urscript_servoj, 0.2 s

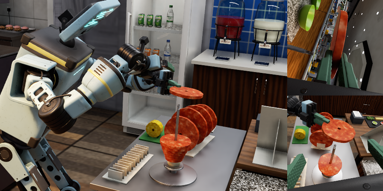R joints 103 60 -43 101 115 -66 135, 539 -232 514, 40 81 -43, 90 -26 36, 110. L joints 80 31 -52 105 -134 26 -69, 615 7 387, 62 -78 -2, 8 4 100, 12. Torso joints 422. Base. Camera 641 -1656 869, -10 95 -30, 99 12 5
servoj([1.7911, 1.0470, -0.7466, 1.7611, 2.0107, -1.1602, 2.3526]) # right
rq_move(0) # right
servoj([1.3951, 0.5352, -0.8993, 1.8405, -2.3312, 0.4492, -1.2006]) # left
rq_move(226) # left
set_torso([0.422])
set_base([0.000, 0.000, 0.0000])

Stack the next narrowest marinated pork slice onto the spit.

servoj([1.7906, 1.0473, -0.7465, 1.7626, 2.0107, -1.1589, 2.3534]) # right
servoj([1.3792, 0.4981, -0.9683, 1.8354, -2.3617, 0.3812, -1.2839]) # left
rq_move(255) # left
set_base([0.000, 0.000, -0.0001])
